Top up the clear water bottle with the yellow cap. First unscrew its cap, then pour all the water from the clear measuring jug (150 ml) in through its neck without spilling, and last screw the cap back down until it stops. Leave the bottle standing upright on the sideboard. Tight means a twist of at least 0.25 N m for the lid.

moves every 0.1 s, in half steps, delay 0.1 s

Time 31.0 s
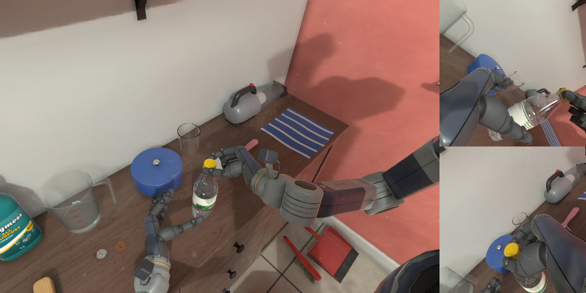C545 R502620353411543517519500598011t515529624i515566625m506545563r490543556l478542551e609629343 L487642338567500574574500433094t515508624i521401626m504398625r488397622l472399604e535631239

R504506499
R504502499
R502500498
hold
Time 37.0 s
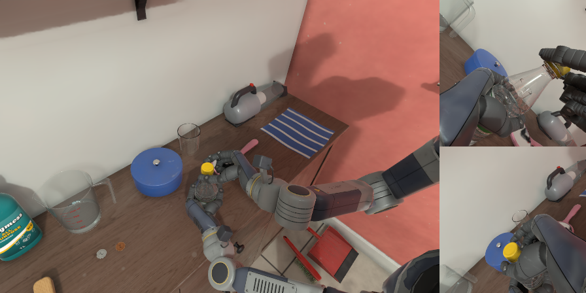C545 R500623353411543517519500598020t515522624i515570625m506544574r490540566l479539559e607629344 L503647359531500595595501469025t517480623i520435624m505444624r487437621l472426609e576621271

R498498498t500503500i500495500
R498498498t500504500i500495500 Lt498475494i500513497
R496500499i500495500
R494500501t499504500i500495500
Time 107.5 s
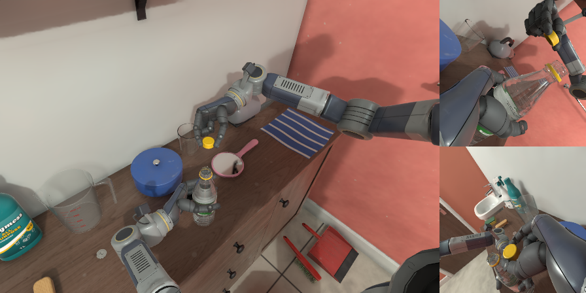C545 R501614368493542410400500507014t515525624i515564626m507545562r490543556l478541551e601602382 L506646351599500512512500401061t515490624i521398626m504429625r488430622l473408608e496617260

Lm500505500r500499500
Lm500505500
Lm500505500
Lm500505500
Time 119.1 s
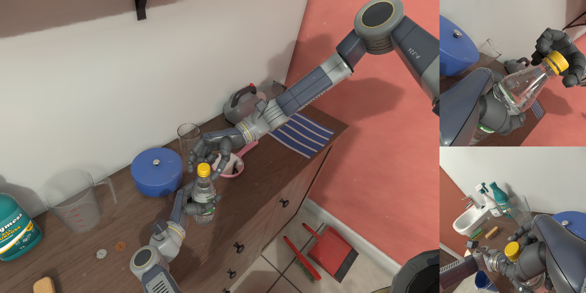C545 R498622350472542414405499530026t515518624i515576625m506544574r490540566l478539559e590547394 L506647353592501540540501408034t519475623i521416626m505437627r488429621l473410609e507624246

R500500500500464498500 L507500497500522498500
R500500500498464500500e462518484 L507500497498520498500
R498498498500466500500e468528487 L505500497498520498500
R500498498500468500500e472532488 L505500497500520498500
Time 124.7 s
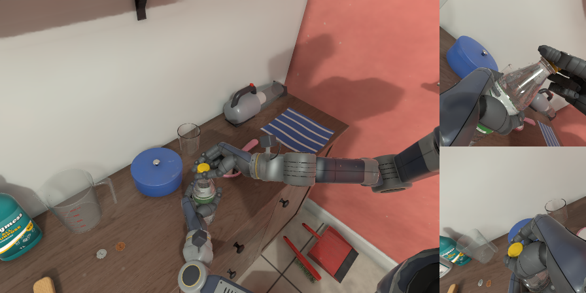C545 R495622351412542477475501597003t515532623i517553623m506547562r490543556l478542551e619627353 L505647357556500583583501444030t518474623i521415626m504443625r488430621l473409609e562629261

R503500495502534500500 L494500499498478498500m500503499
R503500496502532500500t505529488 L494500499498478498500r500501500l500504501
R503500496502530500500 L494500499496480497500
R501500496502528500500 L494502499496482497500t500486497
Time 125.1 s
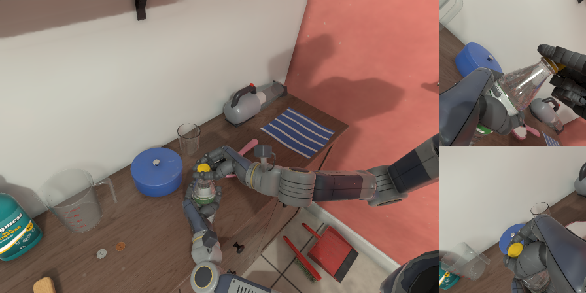C545 R495622352410542497497501600003t516532623i517552623m506547563r490543556l478542551e612628348 L504647357545499589589501455030t517474622i521415626m504443625r488430621l473411609e569626266

R501500496502524500500t505530487 L494502499498482498500r500499500l500504501
R501500496502522500500 L495502497498482498500
R501500494502520500500 L496502497496484497500
R501498496502518500500 L496500499496486497500r500501500
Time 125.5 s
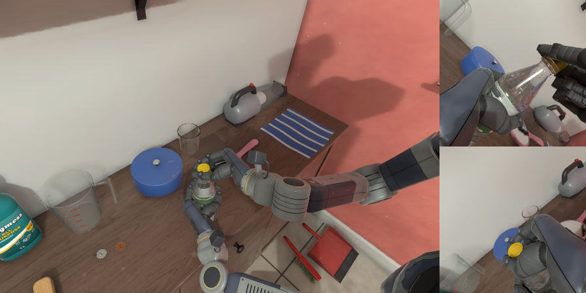C545 R495623352410542510511500599002t516532623i517552623m506547562r490543556l478542551e605627349 L503647358537499593593501463031t517474622i521415626m504442625r488429621l473412609e574623268

R503498496500516500500
R503498496502514500500 L498500500498490498500t501486497
R501498494502510500500 Lm500502499r500499500l499503501
hold
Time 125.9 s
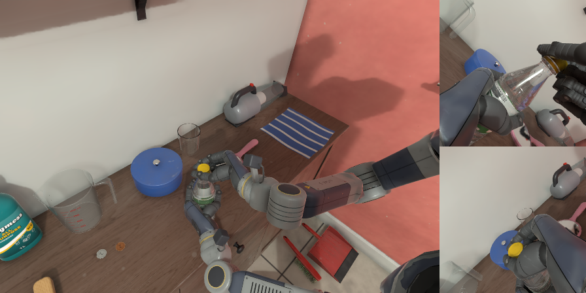C545 R495623352411542516518501598002t516532623i517552623m506547562r490543556l478542551e601627349 L503647358533499594594501467030t517474622i521415626m504443625r488430621l473412609e575622270

hold
Lr500501500
L502498498500500500500
hold
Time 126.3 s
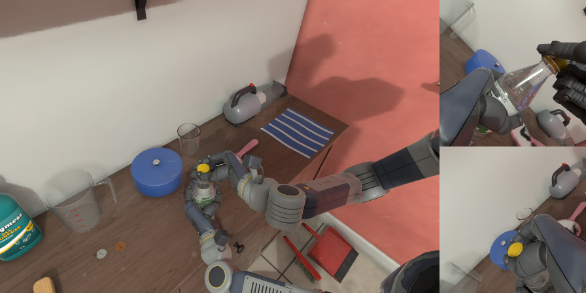C545 R495623352411542516518501598002t516532623i517552623m506547562r490543556l478542551e601626349 L503647358534499594594503466030t518474622i521415626m504442625r488430621l472411609e575622269

Lr500499500l501503501
hold
R502498498 L502498498500500500500t500487498i499500500
Lm501502500r500501500
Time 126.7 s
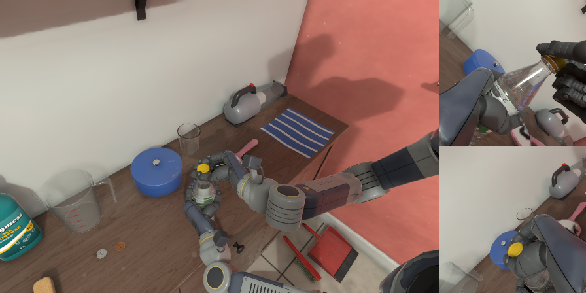C545 R495623352411542516518500598002t516532623i517552623m506547562r490543556l478542551e601626349 L503647357536499593593503464030t518474622i520415626m504442625r488429621l472410609e574623269

hold
hold
Lr500499500l501503501
Lt499494499m500501500r500499500l501502500
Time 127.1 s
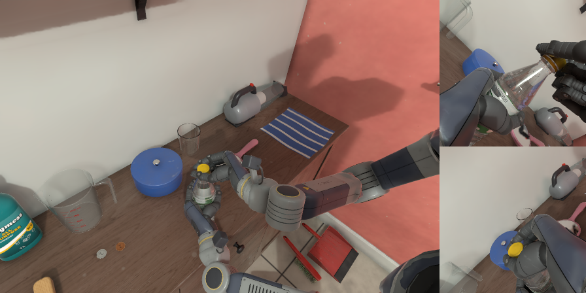C545 R495623352411542517518500598002t516532623i517552623m506547562r490543556l478542551e601626349 L503647357536499593593503464031t518474623i520415626m504441625r488430621l472409609e574623269

Ri503481490 Lt500501500m499500500l500501500
Lt500501500i500498500m500498500r500499500l501500500
Lt500501500i500496500m500497500r500497500l500498499
Lt500501500i500495500m500495500r500496500l500497499
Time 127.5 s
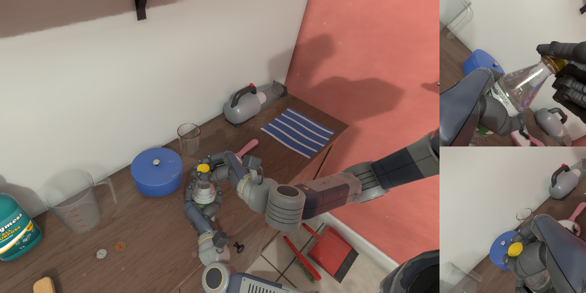C545 R495623352411542517519500598001t517533623i518552623m506546561r490543556l478542551e601626349 L503647357535499594593503465039t518479623i520412626m504439625r488427621l472408608e574623269

Lt499508501i500490500m500487500r500488500l501496499
Lt497520501i500488499m500477500r500484501l501490496
Rt503526489i502485493 Lt497529500i501490499m500471501r500480501l500485492
Rt502520493i501490496 Lt498524499i501492498m500469500r500480500l499486492
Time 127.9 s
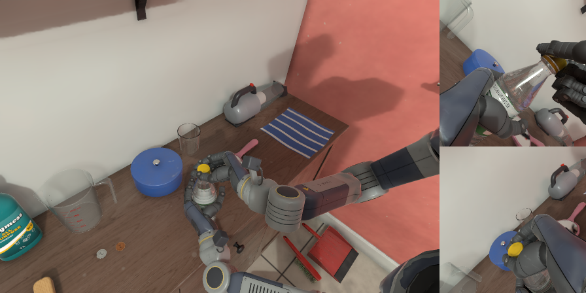C545 R495623352411542518519500598001t518533623i517552623m506546561r490543556l478542551e600626349 L503647358535499594594503465077t516499624i520399626m504416626r488410622l473399604e575623269

Lm500478499l499492495
Rt501522492i502488495 Li500497499r500491499l499500500
Rt502525490i503484493 Lr500495500l500502502
Rt501521492i501489495 Li500496499
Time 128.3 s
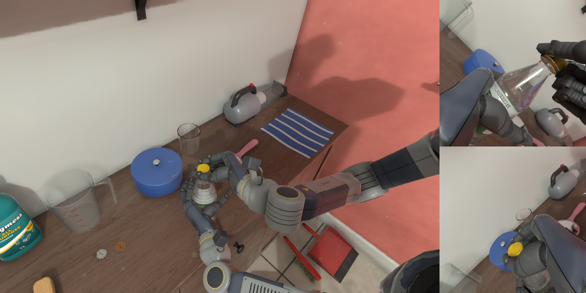C545 R495623352411542518520500598002t518533623i517553623m506546561r490543556l478542551e600626349 L503647358535499594594502465096t515512623i521395624m504394625r488394622l472395602e575623269

hold
Rt502523491i503486494 Li500499500
Rt502526489i504482492
Rt502529487i504480490
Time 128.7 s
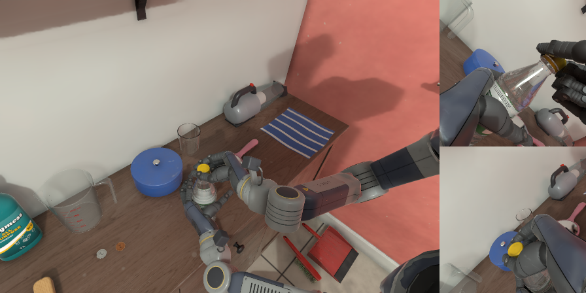C545 R495623352411542518520500598001t518533623i517553623m506546561r490543556l478542551e600626349 L503647358535499594594503465096t515512623i521393624m504394625r488393622l472395602e575623269

Rt501522492i502487495 Li500501500
Rt501520493i502489496
hold
Ri502488495
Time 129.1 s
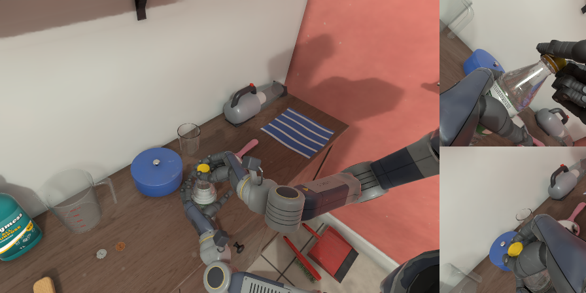C545 R495623352411542518520500598002t518533623i517554624m506546561r490543556l478542551e600626349 L503647357535499594594503465096t515512623i521395624m504394625r488393622l472395602e575623269

hold
hold
hold
hold
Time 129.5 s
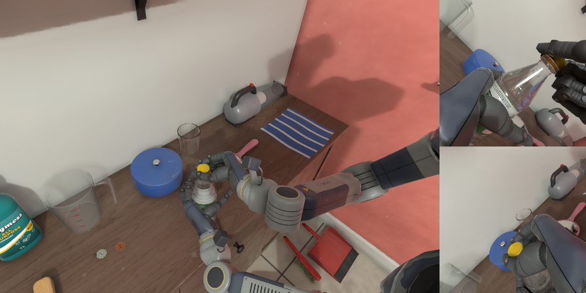C545 R495623352411542518520500598002t518533623i517553623m506546561r490543556l478542551e600626349 L503647357535499594594503465096t515512623i521395624m504394625r488393622l472395602e575623269

Rt500520492
L500500498500498500500
L498500500496496497500
L498500500497500495500
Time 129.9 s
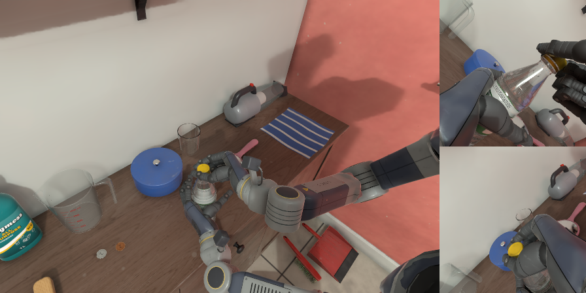C545 R495623352411542518520500598002t518533623i517553623m506546561r490543556l478542551e600626349 L503647358533500594594501467096t515512623i521395624m504394625r488393622l472395602e575622269

L500498498498506498500
L501498496500512500500
L503496496502516500500
L503498496500516500500
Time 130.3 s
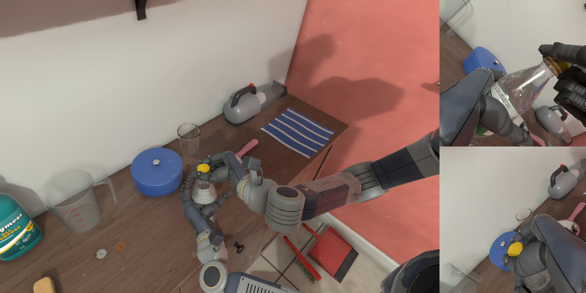C545 R495623352411542518520500598002t518533623i517553623m506546561r490543556l478542551e600626349 L503647357541500591591500459096t515512623i521395624m504394625r488393622l472395602e571625266

L501498494500516500500
L503498495500516500500
L503498496500518500500
L501496496500518500500
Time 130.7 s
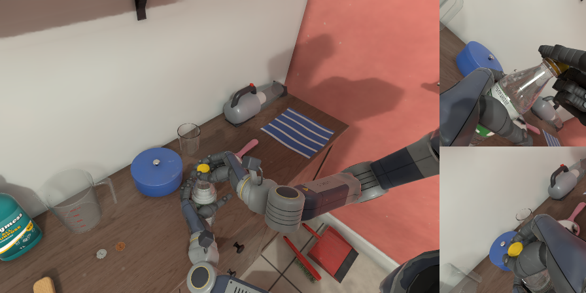C545 R495623352411542518520500598002t518533623i517553623m506546561r490543556l478542551e600626349 L504647356552500585585500448096t515512623i521395624m504394625r488393622l472395602e564629262

L501496494500516500500
L501496494500516500500
Rt499520492 L499496494502516500500
L496496487500512500500
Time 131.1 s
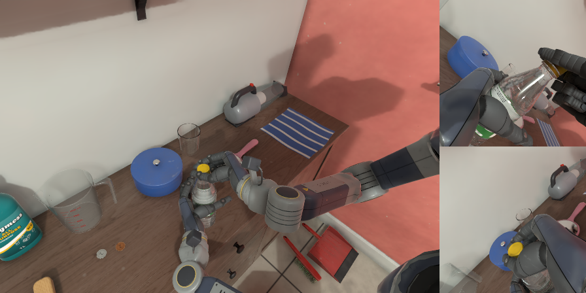C545 R495623352411542518520500598002t517533623i517553623m506546561r490543556l478542551e600626349 L504646355563500578578500437096t515512623i521395624m504394625r488393622l472395602e553632255

L488494477500510500500
R502496498 L478486469
R502494498 L467482461500502500500
R504488501 L462476456500502500500
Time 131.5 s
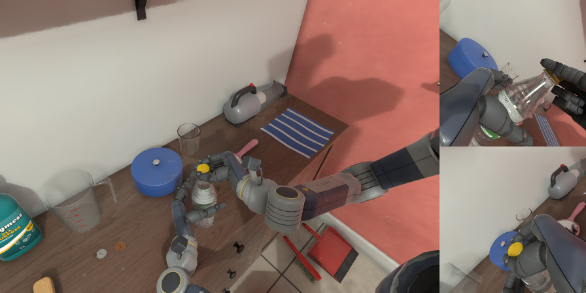C545 R495622352411542518520500598002t517533623i517553623m506546561r490543556l478542551e600626349 L499644349567500574574500433096t515512623i521395624m504394625r488393622l472395602e547632250

R504484503t500522491i502486494 L456472453
R507482507t501525490i502484493 L453466450500502502500
R509482516t501522491i502487494 L449458449500504500500
R511482527500498500500t502525490i503484493 L450456453
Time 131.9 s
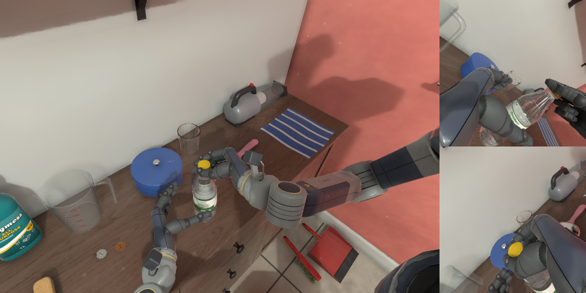C545 R496619354411542518520500598002t516533623i517553623m506546561r490543556l478542551e601626350 L488637338568500573573500432096t515512623i521395624m504394625r488393622l472395602e538632242

R515482536t502528488i503481491 L455458460502504500500
R519482547500496500500t502529487i503480490 L465466471
R524482556 L477476481
R528486567500498500500e538504502 L492484490500500500500
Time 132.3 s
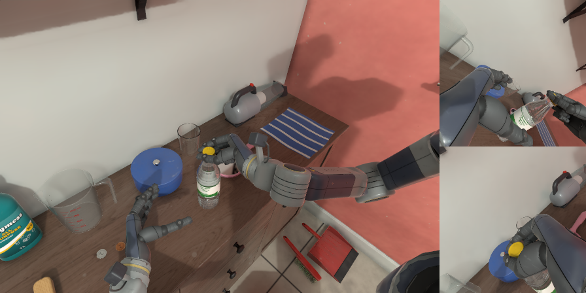C545 R499616364411542516517500598000t516534622i519551623m506546561r490543556l478542551e608628349 L479629331570500572572500430096t515512623i521395624m504394625r488393622l472395602e529630237

R530492575500496500500i502482491e543504500 L499494496
R531492582500496500500 L502498498
R532492584500496500500
R534496586500496498500
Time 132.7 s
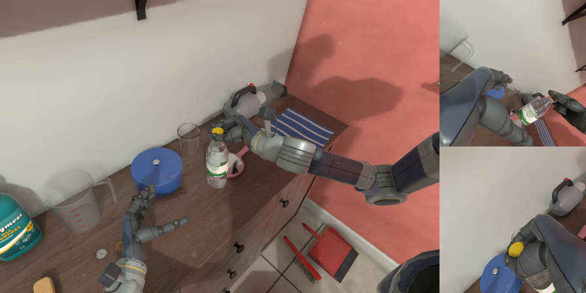C545 R505615382410542513514500599000t516534622i517552623m506546561r490543556l478542551e617629348 L479629331570500572572500430096t515512623i521395624m504394625r488393622l472395602e529630236

R533498588500496500500e530496512
R531496588500496500500e527490526
R528496585500494500500e524484533
R522498584e520478545
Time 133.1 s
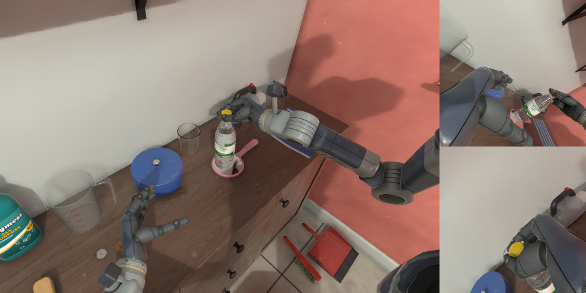C545 R511615402410542509510500599000t515534622i517552623m506546561r490543556l478542551e623627352 L479629331569500572572500431096t515512623i521395624m504394625r488393622l472395602e529630236

R514498582500496498500
R503496578500496498500
R493496576500496500500
R482496572500496500500
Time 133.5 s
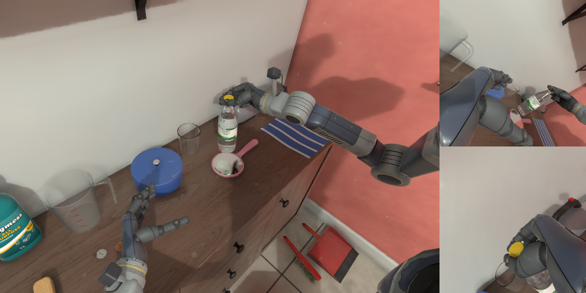C545 R511615420410542506507500600000t515534622i517552623m506546561r490543556l478542551e625621364 L479629331569500572572500431096t515512623i521395624m504394625r488393622l472395602e529630236

R474496570500496500500e483456564
R469498561500496500500e476456558
R465500552e468460547
R465504542502498498500t504529487e466466536
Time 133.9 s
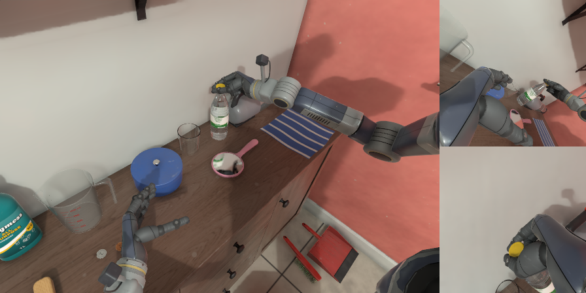C545 R504616435409542503504501600000t515534622i517552623m506546561r490543556l478542551e620612376 L479629331569500572572500431096t515512623i521395624m504394625r488393622l472395602e529630236

R469508533e466472528
R475510526500498500500e470480518
R480510516e475486513
R490512510
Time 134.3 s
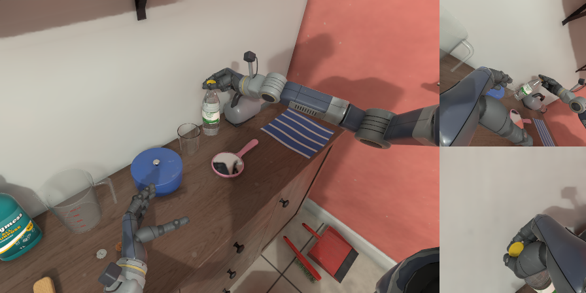C545 R497619442409542502502500600000t516534622i517552623m506546561r490543556l478542551e614607381 L479629331569500572572500431096t515512623i521395624m504394625r488393622l472395602e529630237

R495512503500500498500
R500510500
R503508496
R503506496
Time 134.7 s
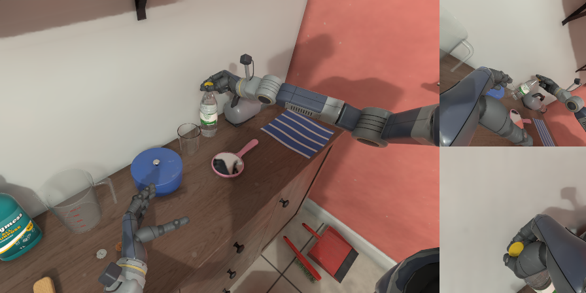C545 R497622442409542502502500600000t516534622i517552623m506546561r490543556l478542551e613607380 L479629331569500572572500431096t515512623i521395624m504394625r488393622l472395602e529630236

R500502498i503483492
hold
hold
hold
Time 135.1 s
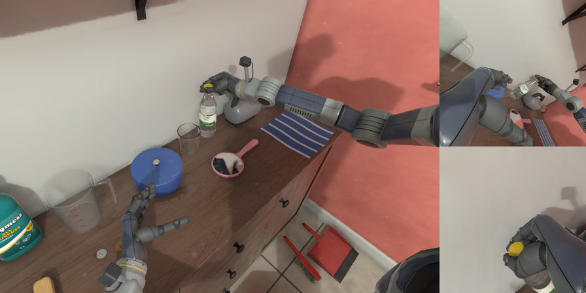C545 R496623442409542502502500600000t517534622i519552623m506546561r490543556l478542551e612608380 L479629331570500572572500430096t515512623i521395624m504394625r488393622l472395602e529630236

hold
R505496497
L503498496
hold
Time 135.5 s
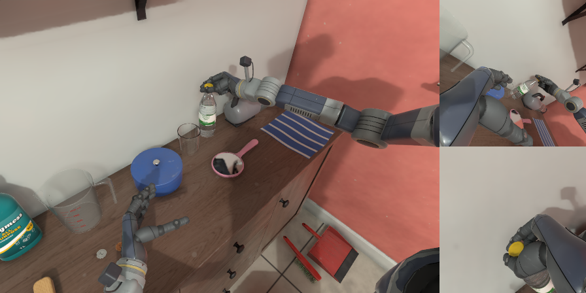C545 R497623442409542502502500600000t517534622i519552623m506546561r490543556l478542551e613608380 L479629331569500572572500431096t515512623i521395624m504394625r488393622l472395602e529630236

R503494496 L503500496
hold
L501498496
hold
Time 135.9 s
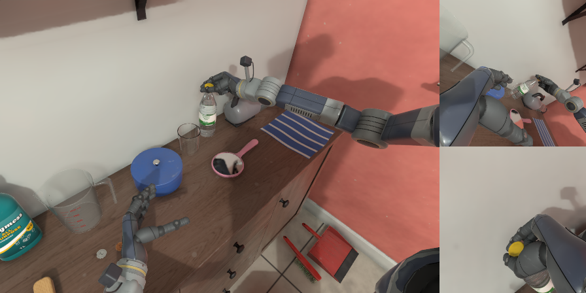C545 R497622442409542502502500600000t517534622i519552623m506546561r490543556l478542551e613608380 L479629331569500572572500431096t515512623i521395624m504394625r488393622l472395602e529630237

hold
R500498498t501515494i500491496m500500501
Rt499500500i500499500
Rt500499500i500501500
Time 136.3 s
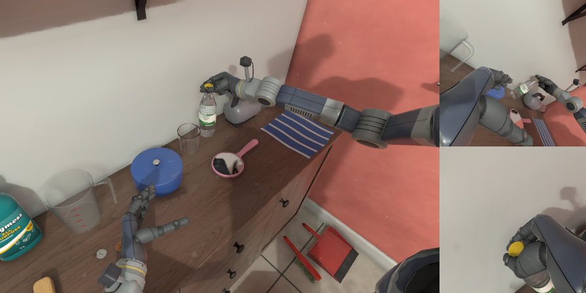C545 R496623442409542502502500600002t516533622i518553623m506547561r490543556l478542551e613608380 L479629331570500572572500430096t515512623i521395624m504394625r488393622l472395602e529630236

Rt500498500i500502500
Rt500498500i500502500
Rt500493500i500510501m500498503r500499502l500499501
Rt500481501i499524501m500499504r500500504l501497503
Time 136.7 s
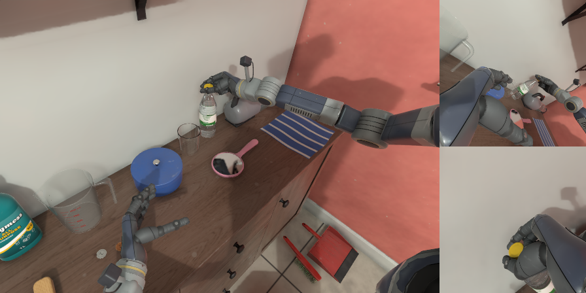C545 R497622442409542502502500600008t516529623i518558624m506546562r490543556l478541551e613608380 L479629330570500572572500430096t515512623i521395624m504394625r488393622l472395602e529630236

Rt499477501i498528501m500499507r500499504l501498505
Rt499484501i498520501m500499511r501497504l500499503
Rm500499508r500498504l500500502
Ri499502500m500500508r500499505l500500502
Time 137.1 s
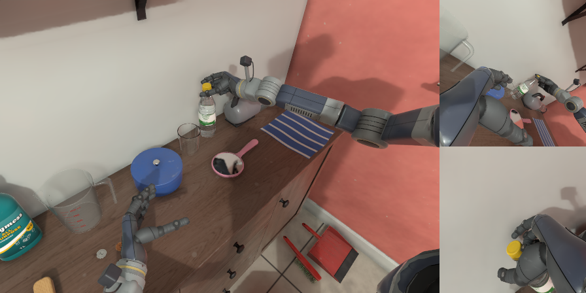C545 R497622442409542502502500600043t515507624i516586626m506544573r490540562l478539556e613608380 L479629330570500572572500430096t515512623i521395624m504394625r488393622l472395602e529630236

Rm500501507
Rl501500502
Ri500501500m500500504r500500501l501500502
Rm500500501
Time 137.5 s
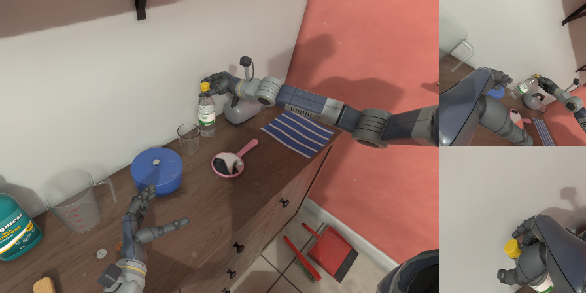C545 R497622442409542502502500600044t515507624i515586625m506544580r490540566l479539558e613608380 L479629330570500572572500430096t515512623i521395624m504394625r488393622l472395602e529630236

Rm500500499l500500501
Rm500500497l500500501
hold
hold
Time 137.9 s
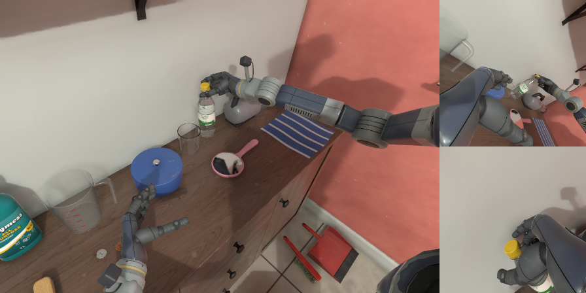C545 R497622442409542502502500600044t515507624i515587625m506544578r490540566l479539559e613608380 L479629330570500572572500430096t515512623i521395624m504394625r488393622l472395602e529630236

Rm500499499
R505498497m500499499
R507496497m500499498
R513494498
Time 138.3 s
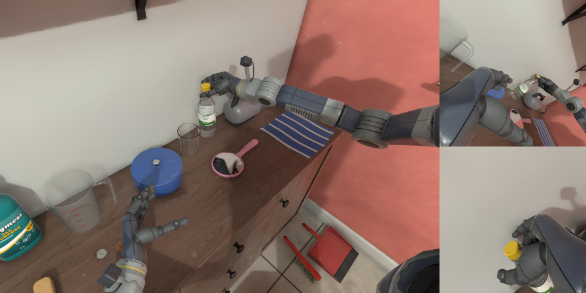C545 R497622442409542502502500600043t515507624i515587625m506543576r490540566l479539560e613608380 L479629330570500572572500430096t515512623i521395624m504394625r488393622l472395602e529630236

R519490498m500500498
R529486496m500500498
R538480491
R549474487
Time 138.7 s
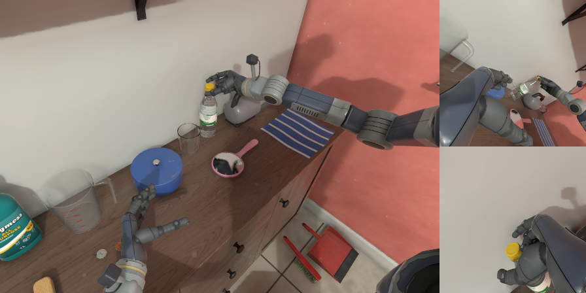C545 R503619442409542502502500600043t515507624i515587625m506543574r490540566l479539560e619609379 L479629330570500572572500430096t515512623i521395624m504394625r488393622l472395602e529630236

R561468482m500501500e556498495
R570462475e565498491
R575458470e568498485
R580456469e571496482
